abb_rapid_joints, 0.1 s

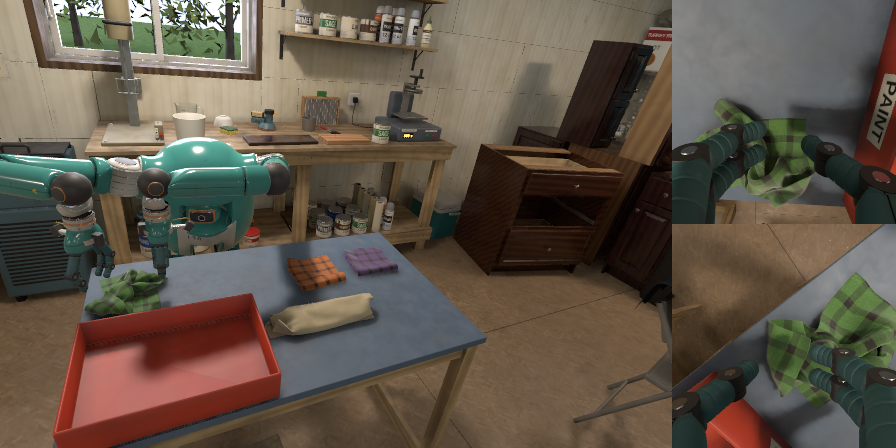R joints 121 95 -74 118 108 -94 -94, 447 -299 99, -1 0 -100, -83 56 0, 43, tips 0 -31 146, 12 29 147, -12 29 147. L joints 137 21 -76 77 -74 91 87, 446 -148 103, -1 -4 -100, 100 1 -1, 29, tips 0 24 146, 12 -23 147, -12 -23 147. Torso joints 322. Base. Camera 1330 -113 689, -79 40 -46, 40 91 11
T_ROB_R: MoveAbsJ [121.4,95.0,-74.1,117.8,108.0,-93.9,-94.4], vmax, fine, tool0;
T_ROB_R: g_MoveTo 42.9;
T_ROB_R: Set_thumb [0.0,-30.7,145.5];
T_ROB_R: Set_index [11.5,29.4,146.9];
T_ROB_R: Set_middle [-11.5,29.1,146.6];
T_ROB_L: MoveAbsJ [137.4,21.2,-76.2,77.1,-74.4,91.1,87.3], vmax, fine, tool0;
T_ROB_L: g_MoveTo 29.5;
T_ROB_L: Set_thumb [0.0,23.5,145.5];
T_ROB_L: Set_index [11.5,-23.1,146.9];
T_ROB_L: Set_middle [-11.5,-23.0,146.9];
Set_torso [321.6];
Set_base [0.0,0.0,0.0];

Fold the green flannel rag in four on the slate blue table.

T_ROB_R: MoveAbsJ [120.6,95.0,-74.5,117.6,106.9,-92.6,-91.5], vmax, fine, tool0;
T_ROB_R: g_MoveTo 43.0;
T_ROB_R: Set_thumb [0.0,-31.0,146.1];
T_ROB_R: Set_index [11.5,28.7,146.6];
T_ROB_R: Set_middle [-11.5,29.3,146.2];
T_ROB_L: MoveAbsJ [136.9,15.3,-77.7,69.9,-74.9,91.5,85.3], vmax, fine, tool0;
T_ROB_L: g_MoveTo 29.7;
T_ROB_L: Set_thumb [0.0,23.9,145.6];
T_ROB_L: Set_index [11.5,-22.6,147.2];
T_ROB_L: Set_middle [-11.5,-22.9,146.9];
Set_base [0.0,0.2,0.0];
